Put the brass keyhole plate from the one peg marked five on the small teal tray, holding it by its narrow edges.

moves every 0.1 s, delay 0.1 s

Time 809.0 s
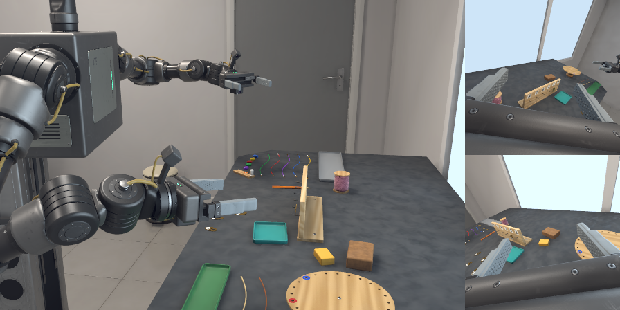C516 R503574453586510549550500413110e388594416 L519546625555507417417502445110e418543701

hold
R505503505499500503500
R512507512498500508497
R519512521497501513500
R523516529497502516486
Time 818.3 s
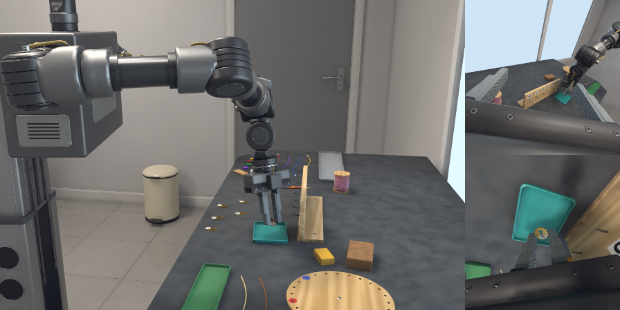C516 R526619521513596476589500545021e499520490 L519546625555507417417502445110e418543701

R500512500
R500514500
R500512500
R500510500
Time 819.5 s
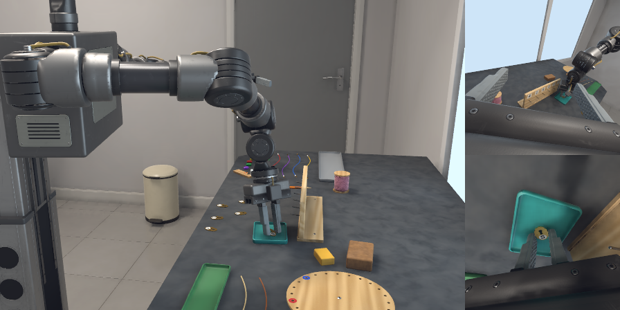C516 R526626521513596476589500545021e498526492 L519546625555507417417502445110e418543701

hold
hold
hold
R500499500
R499492500502503499500
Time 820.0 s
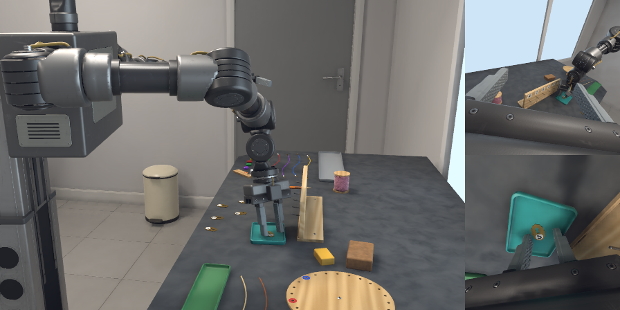C516 R526626521513596476589500545035e498526492 L519546625555507417417502445110e418543701

R498483499505506498516
R496476498508508497500
R494473496510510496540
R490473496511512496540
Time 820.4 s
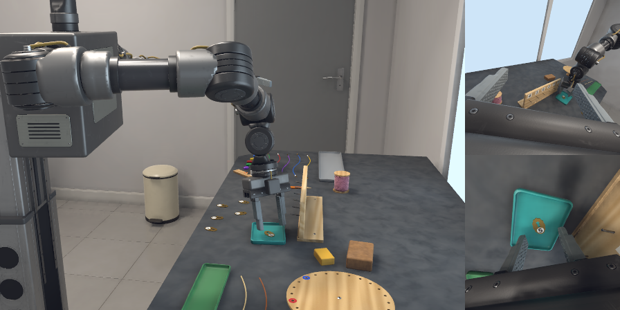C516 R525620521513597481592495539052e499521485 L519546625555507417417502445110e418543701

R487474495512513496540
R485475495512514495530
R483476494511514495500
R480478493511513496500
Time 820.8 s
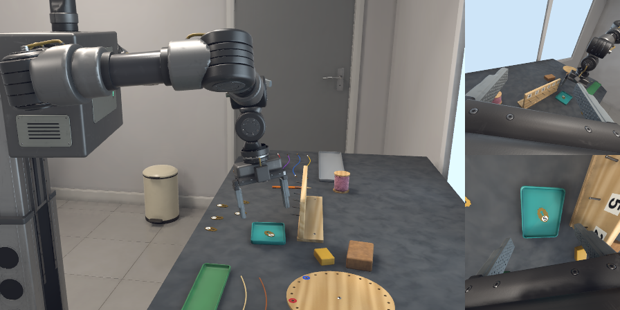C516 R519608519519598496597482517110e498514466 L519546625555507417417502445110e418543701

R479479492511512496500
R480483493510511496500
R483486494508509497500
R490492496505505499500
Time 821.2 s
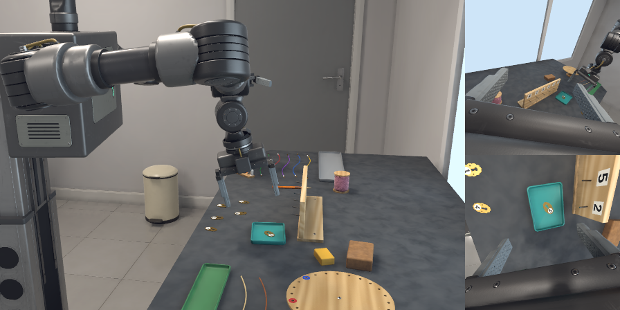C516 R511600516525597507597475497110e495511454 L519546625555507417417502445110e418543701

hold
hold
hold
hold
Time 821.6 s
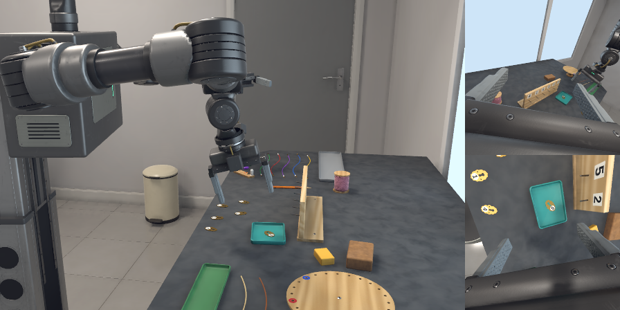C516 R509599515525596509597475494110e494511453 L519546625555507417417502445110e418543701

hold
hold
hold
hold
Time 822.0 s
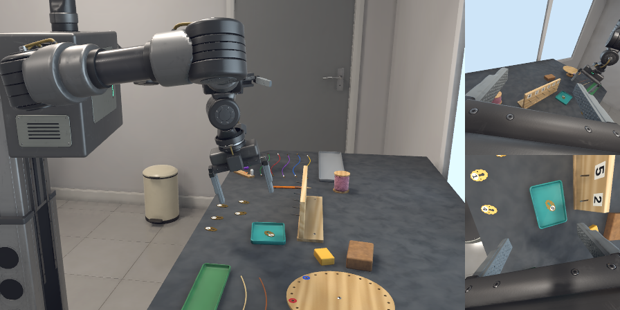C516 R509599515525596509597475494110e494511453 L519546625555507417417502445110e418543701

hold
hold
hold
hold
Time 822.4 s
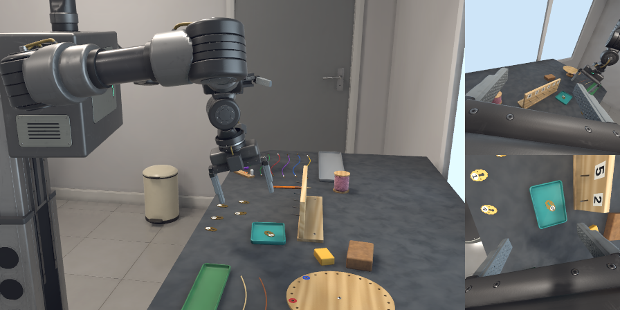C516 R509599515525596509597475494110e494511453 L519546625555507417417502445110e418543701

done
